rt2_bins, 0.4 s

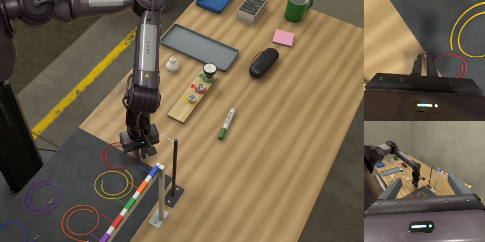R 359 -48 517, 10 98 -19, 98 -7 17, 110. L 335 402 13, 0 0 -100, -1 -100 0, 11. Camera 1079 178 1241, -54 26 -80, 39 92 4

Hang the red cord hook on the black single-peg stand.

0 128 128 128 128 128 128 0 128 128 128 128 128 128 254
